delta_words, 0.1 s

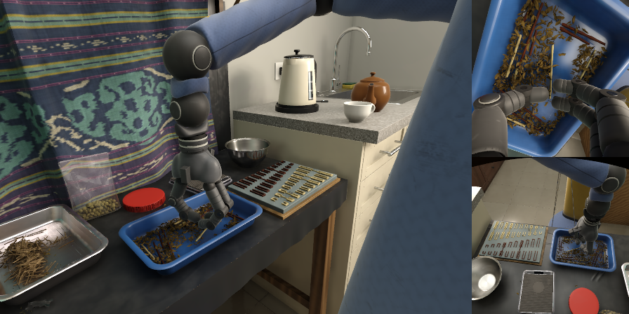R -93 350 536, 0 100 0, 93 0 -37, 4, tips 0 -14 158, 15 12 160, -15 13 160. Base. Camera 385, -1 34 94, 100 4 0

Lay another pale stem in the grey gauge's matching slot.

R right 2 down 22 away 3 ccw 1 open 1t500501501i500500500m500500501 B500500500
